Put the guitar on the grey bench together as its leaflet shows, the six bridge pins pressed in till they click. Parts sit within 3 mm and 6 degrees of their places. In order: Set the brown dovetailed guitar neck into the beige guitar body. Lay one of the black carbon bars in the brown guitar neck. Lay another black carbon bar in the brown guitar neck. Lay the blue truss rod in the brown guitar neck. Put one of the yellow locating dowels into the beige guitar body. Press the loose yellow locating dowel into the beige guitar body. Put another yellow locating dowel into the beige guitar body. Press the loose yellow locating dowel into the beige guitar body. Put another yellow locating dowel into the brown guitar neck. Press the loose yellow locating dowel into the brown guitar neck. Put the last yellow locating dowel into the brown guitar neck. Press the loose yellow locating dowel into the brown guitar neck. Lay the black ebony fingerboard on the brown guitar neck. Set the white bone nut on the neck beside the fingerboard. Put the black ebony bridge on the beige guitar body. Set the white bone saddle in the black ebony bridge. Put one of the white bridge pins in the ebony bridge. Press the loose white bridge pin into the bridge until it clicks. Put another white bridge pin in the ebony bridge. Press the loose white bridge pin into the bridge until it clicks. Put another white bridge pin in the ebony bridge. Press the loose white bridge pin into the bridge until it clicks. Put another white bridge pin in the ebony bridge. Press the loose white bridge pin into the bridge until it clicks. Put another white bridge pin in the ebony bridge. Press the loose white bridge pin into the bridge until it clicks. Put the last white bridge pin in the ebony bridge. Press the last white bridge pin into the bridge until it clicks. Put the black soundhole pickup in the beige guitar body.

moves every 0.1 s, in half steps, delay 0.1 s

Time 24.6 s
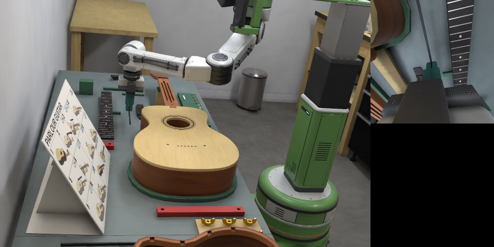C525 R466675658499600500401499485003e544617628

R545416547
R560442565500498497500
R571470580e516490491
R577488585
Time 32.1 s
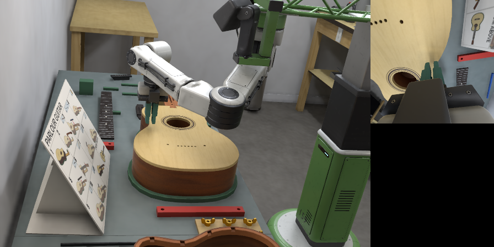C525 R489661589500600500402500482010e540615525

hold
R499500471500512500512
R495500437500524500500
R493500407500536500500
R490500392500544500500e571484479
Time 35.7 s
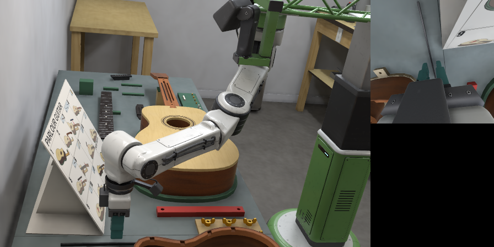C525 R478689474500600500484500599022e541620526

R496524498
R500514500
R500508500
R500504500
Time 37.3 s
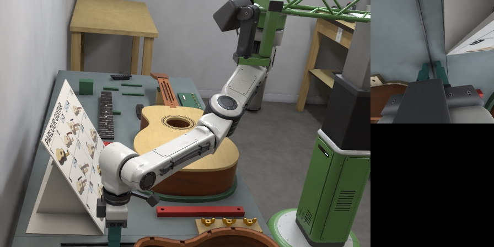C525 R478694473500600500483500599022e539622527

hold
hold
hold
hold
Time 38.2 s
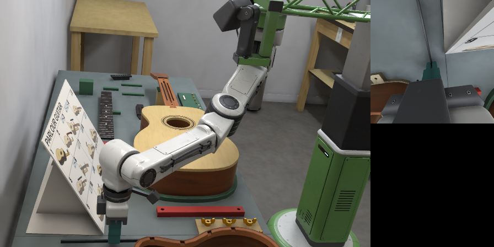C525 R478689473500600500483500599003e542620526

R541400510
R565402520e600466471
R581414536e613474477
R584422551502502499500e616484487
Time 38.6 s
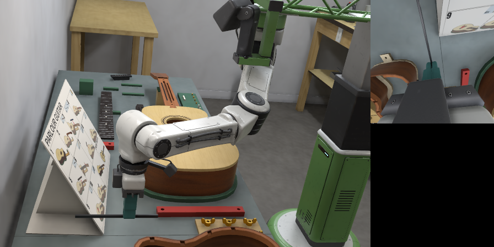C525 R490669477500600499483501599003e561614520

R563442576502510499500e594494495
R528466603502522499500e564504501
R497486622502528499500e534510503
R482496628503530500500e511512502
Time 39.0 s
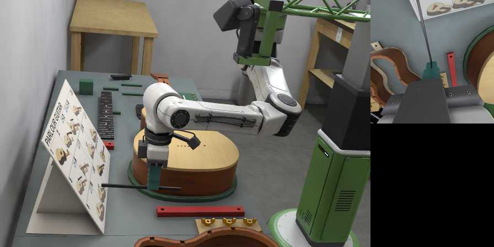C525 R498660497500600499496501600003e576614520

R476500629503530500500e496508501
R473502629502530499500e486490498
R476500629502530499500e479490498
R482500630503530500500e473500500
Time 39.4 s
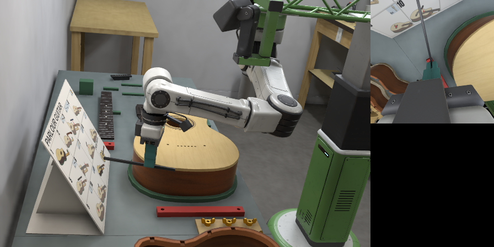C525 R493660523500600499517501599003e575613520

R484502631503530500500e464508501
R487500631502530499500e454502501
R490500632502530499500e448492500
R493500629500530500500e441492503
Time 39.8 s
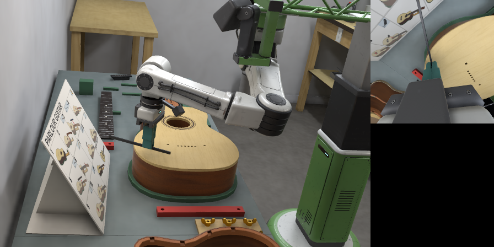C525 R491660550500600499538500593003e566613520

R493500629501530502500e431500507
R494500631503530500500e420504512
R499502630502530499500e409498517
R504500627500530500500e402486525
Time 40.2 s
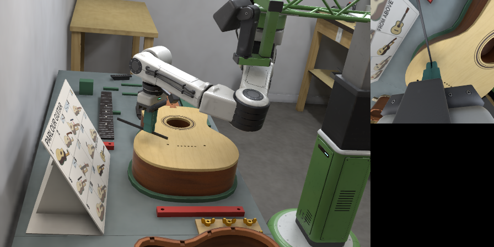C525 R490661578500600500557500582003e550613522

R508500626500528500500e400490529
R509500628502528499500e393498539
R510500630502530499500e384506554
R512498628500530500500e381502567
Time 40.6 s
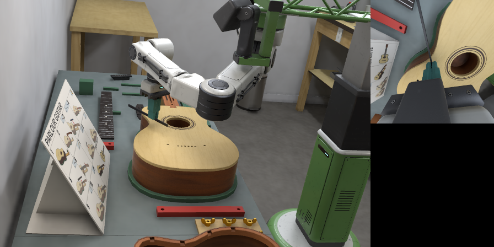C525 R492661604500600500573500568003e527611531

R515500629501530502500e383500580
R517500628503530500500
R520500625502528499500
R524500625500528500500
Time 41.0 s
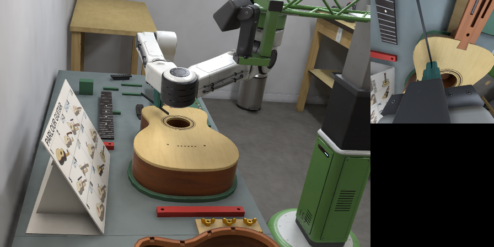C525 R495661631500600500586500551003e503612550

R528500627500530500500e407496622
R530500626502530499500
R530500626502528499500
R531500625501528502500
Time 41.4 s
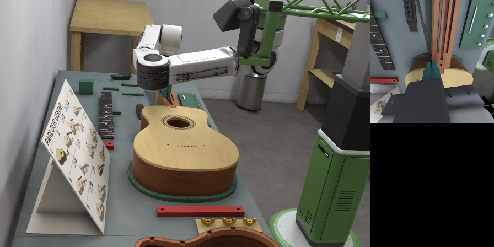C525 R501661658500600500595500532003e485611577

R527500611501526502500
R521498585500520500500e477492599
R514498554502512499500e489492561
R506500525
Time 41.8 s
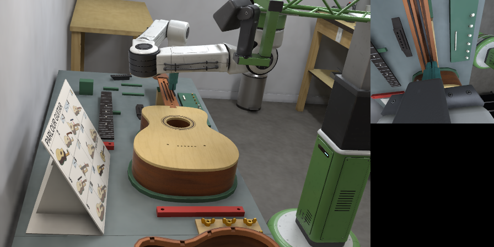C525 R506661676500600499598500517003e479610599

R501500504
hold
hold
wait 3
R500506500
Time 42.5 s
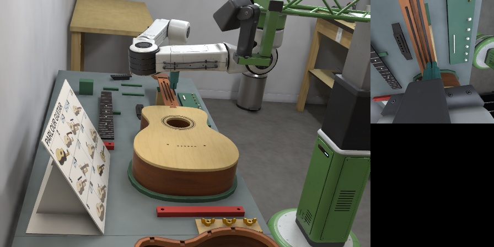C525 R506661677500600500599500517003e479611599

R497514500
R496522501
R496524501
R497520500
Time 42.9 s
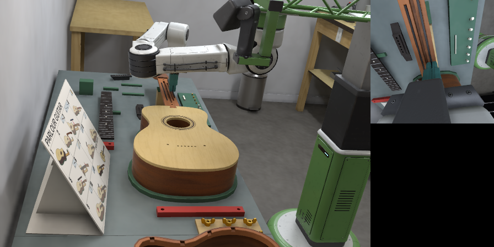C525 R505665677500600500599500517003e480613599

R497514500
R500508500
R500506500
R500504500498500501500
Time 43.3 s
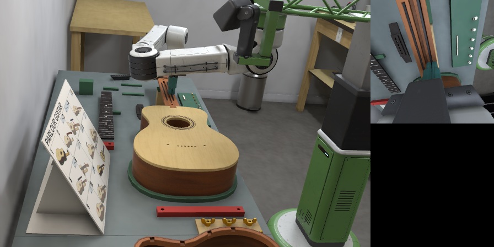C525 R505667677500600500599500517003e480615598

hold
R500500500
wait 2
R500500500500500500510
R500500500500500500507
hold
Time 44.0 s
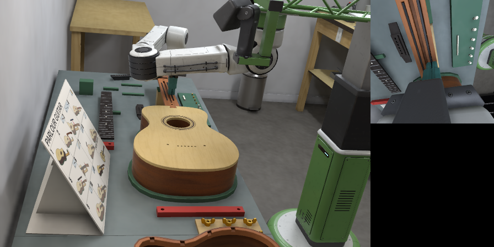C525 R505667677500600500599500517006e480614599

hold
hold
hold
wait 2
R499480498
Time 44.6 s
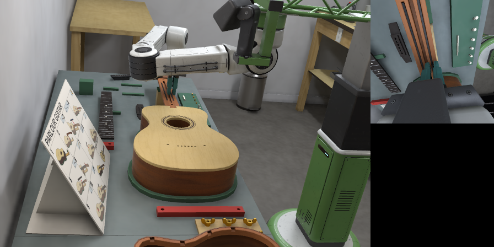C525 R505667677500600500599500517010e480614599

R488462494500500500514
R447468481501498502500
R405488466e509480447
R386500456500496503500
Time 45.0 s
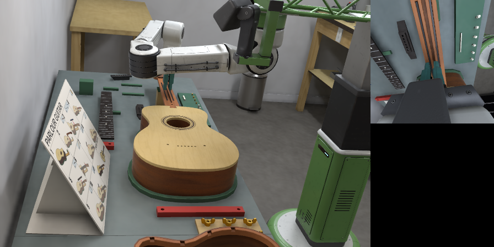C525 R495662673499600500598501518010e481611592

R384504457
R384510457500496503500
R384514457500496503500e510496466
R384516457500496503500e507494475
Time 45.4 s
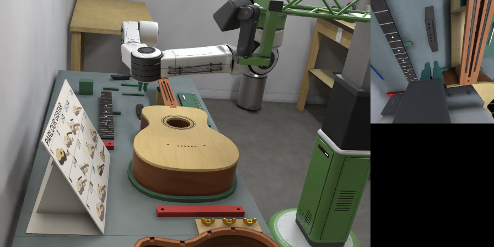C525 R470664664498600500598502520011e483610583

R383516455498496504500e504496488
R384516457498496504500e503500493
R384516457501496504500e500498500
R384518457501496504500
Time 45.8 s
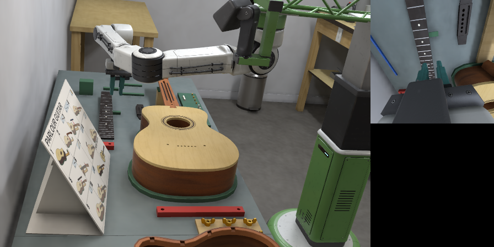C525 R446668655497600499597503523024e484609581

R384522457
R386530460500496503500
R390538462498496504500
R392546461499496506500e485510555
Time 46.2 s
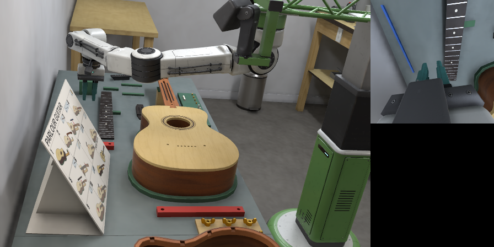C525 R422674646496600499597505526024e482612587

R396546463
R413538471500496503500
R437528480500498503500
R467516491
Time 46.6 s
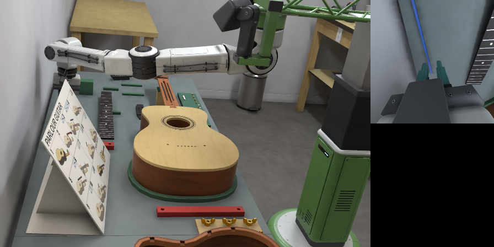C525 R404682639494600498596506528024e480614602

hold
R498500504
hold
hold
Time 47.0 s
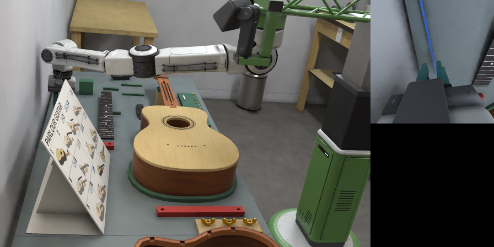C525 R402683639493600498596507527024e479614603

R500510503
R499524506
R499538508500498500500
R497542507
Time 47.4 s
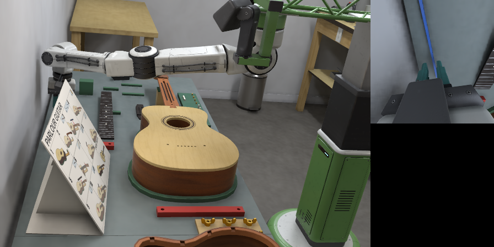C525 R402687640493600498596507528024e480616606

R498536504
R498524501
R501514502
R500510500
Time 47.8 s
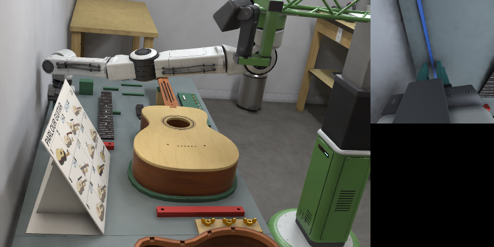C525 R401693640493600498596507528024e480619609

R500504500
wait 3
R500498500500500500476
hold
hold
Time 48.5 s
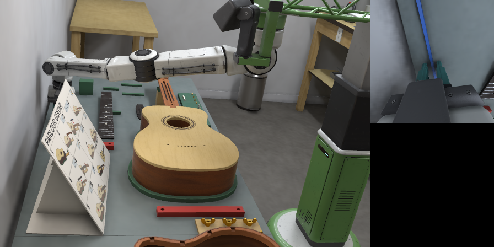C525 R401694640493600498596507528023e480619610

hold
hold
hold
hold
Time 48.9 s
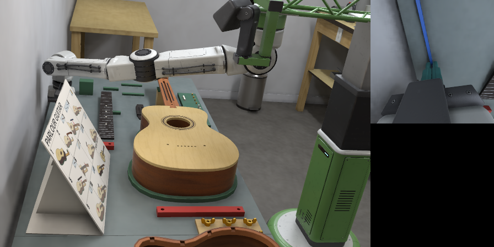C525 R401694640493600498596507528005e480619610

hold
R502492499
R502476499
R513458505
R536444514e500476437
R559438517502502499500e502474423
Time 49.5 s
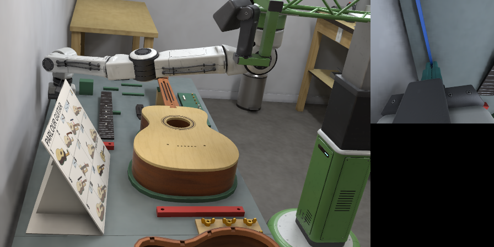C525 R403688641493600498596507528005e480616602

R579436522500504497500e508472421
R594436529500504497500e509472430
R606438533500504497500
R612444534502504496500
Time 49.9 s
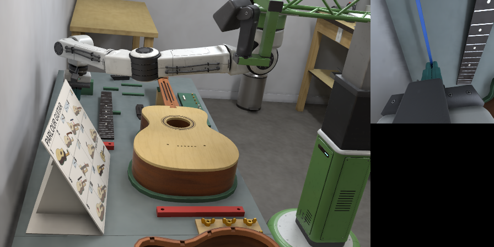C525 R420675646493600498596507526005e482611586

R617460538501504494500
R620472538501504494500e509494471
R622482539e506496481
R622484539500504497500e505502487
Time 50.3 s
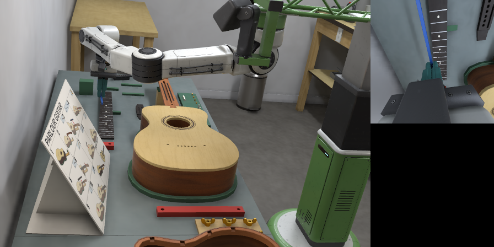C525 R444667653495600499597505523005e484609580

R624486540500504497500e500502500
R624486540501504494500e497502507
R624488540501504494500e494504516
R622486541502506496500e492504523
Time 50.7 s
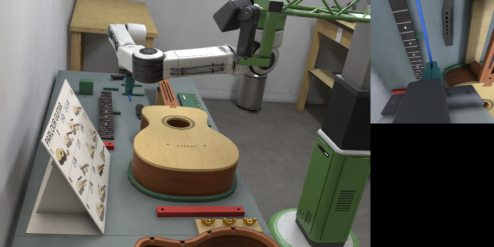C525 R470665661497600499598503521005e484610580

R624486540500506497500e488506535
R620486538500504497500e486504546
R602490534500502497500e487504548
R578494524500502497500e491506543
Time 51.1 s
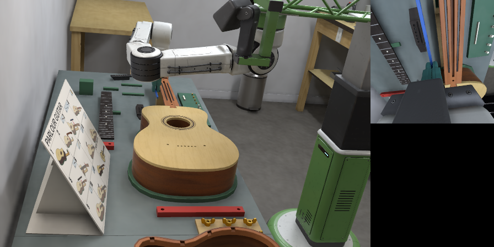C525 R495662669498600500598502518005e481610589

R545496515500502497500e494506523
R519498506e498500511
hold
hold
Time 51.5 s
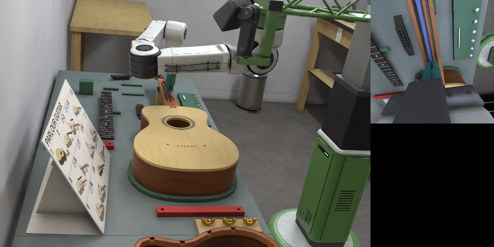C525 R503661671500600500599500517005e481611592

hold
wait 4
R498504501
R498512501
R498518501
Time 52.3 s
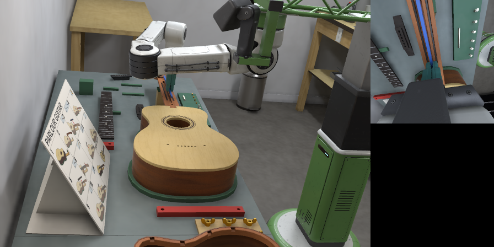C525 R503663672500600500599500517005e481611592

R500520503
R501518502
R500512500
R500508500
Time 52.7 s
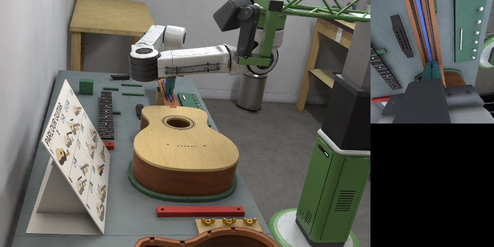C525 R503667672500600500599500517005e481614592

R500506500
hold
hold
R500500500500500500510
R500500500500500500507
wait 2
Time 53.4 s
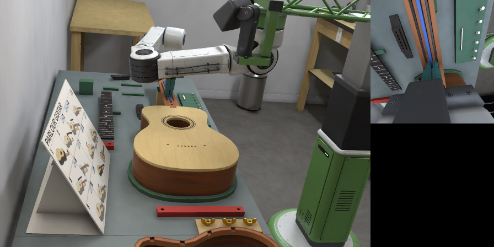C525 R503667672500600500599500517005e481614592

hold
hold
hold
hold
R500476500
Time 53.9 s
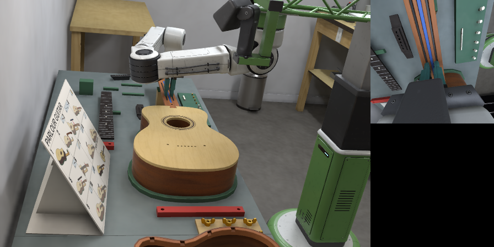C525 R503667672500600500599500517012e481614592

R500456500
R502464499
R502486499
hold
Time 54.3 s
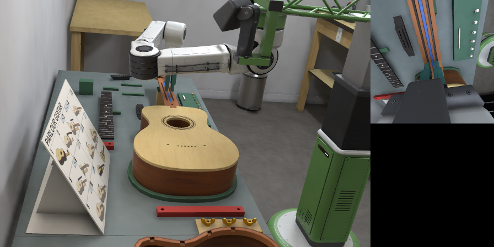C525 R503661672500600500599500517012e481611593

hold
B499500500
B491500500
B476500500
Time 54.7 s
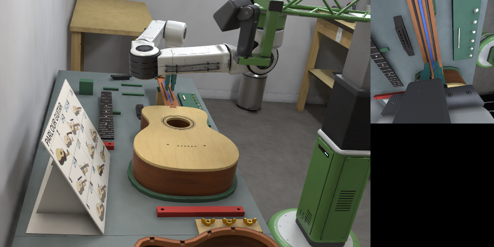C525 R504661672500600500599500517012e482611593

B462500500
B453500500
B451500500
R501498502 B456500500
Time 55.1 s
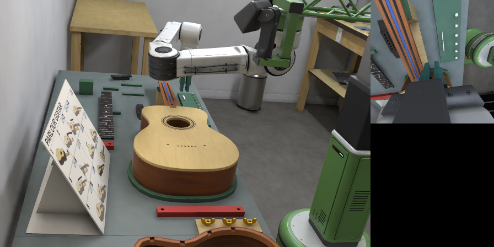C525 R523661675500600500599500517012e501611596

B468500500
B484500500
hold
hold
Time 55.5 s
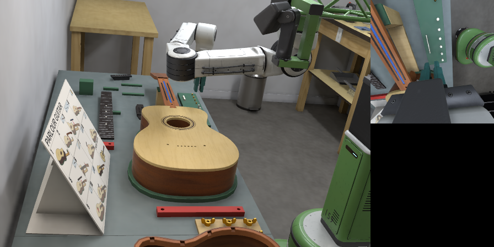C525 R532661677500600500599500517012e510611598

hold
hold
hold
R500506514500482500505
R500516532500464500500
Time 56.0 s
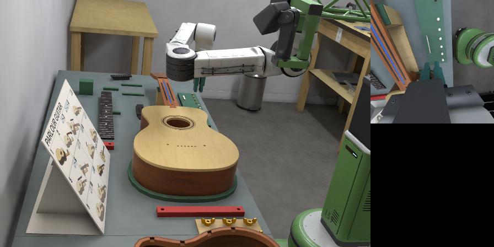C525 R532661677500600500598500518012e509612599

R502524548500448500500
R503528557500436500500
R502530562500430500500e498522563
R502530562500430500500e499518562
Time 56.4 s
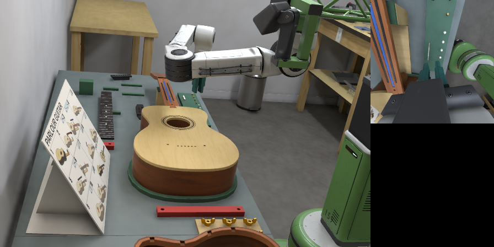C525 R532666687500600500583500555017e509616610

R501530560500430500500
R501530560500430500500
R500530563501430502500
R502530562501430502500
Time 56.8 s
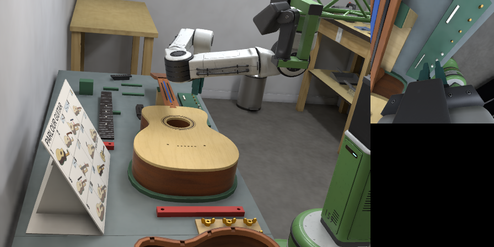C525 R532673700500600499546501589017e510622623

R501530560503430500500e512524552
R501530558503432500500e513520550
R502524548500444500500
R501516536500458500500
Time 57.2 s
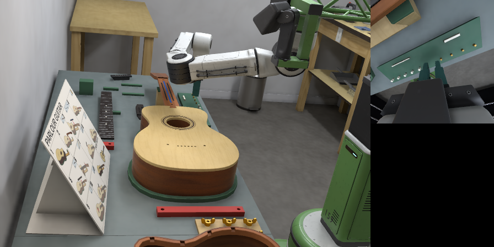C525 R532680713500600500498500600017e513627634

R499508520501478502500
hold
hold
R502498499502500499500
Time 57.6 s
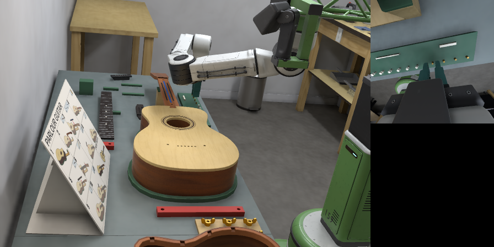C525 R532681716500600500484500599017e513628636

hold
R500506500
R500520500
R500532500
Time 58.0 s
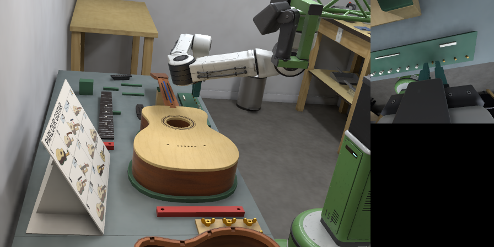C525 R532682716500600501484500599017e514629636

R501536502
R501532502
R500520500
R500510500
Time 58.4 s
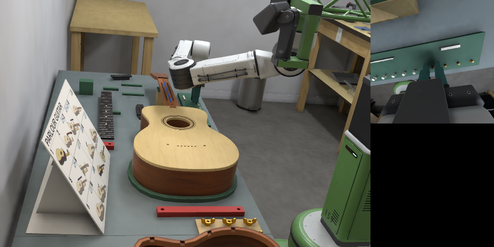C525 R532689716500600500484500599017e515632635

hold
hold
hold
R502498499
R502498496500500500483
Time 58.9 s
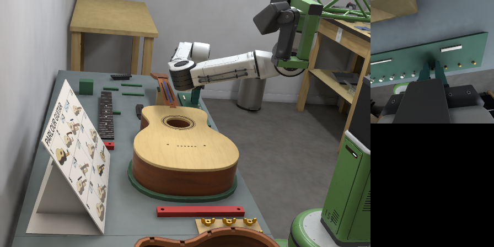C525 R532690716500600501484500599017e515633635

hold
hold
hold
R500500500
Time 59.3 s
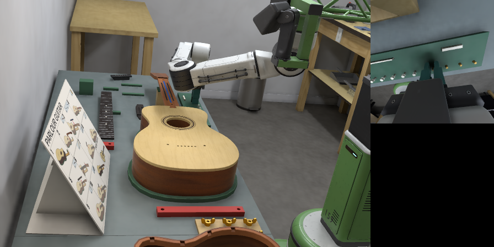C525 R533690716500600501484500599006e515633635

hold
R500496500
R500478500e493482505
R498456494
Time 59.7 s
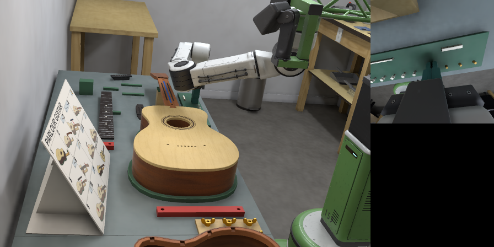C525 R533689716500600500484500599004e514632635

R489438464
R478432427
R469434400e481470403
R468446388e487472392
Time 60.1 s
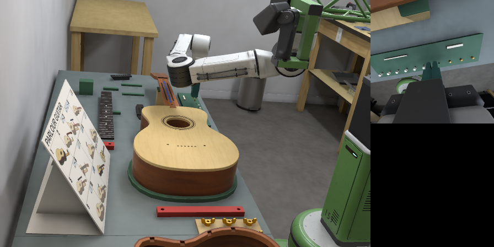C525 R529676706500600501484499599004e511626622

R467452384e491452386
R469458383e499450381
R474464379e513464379
R479472376e526480374
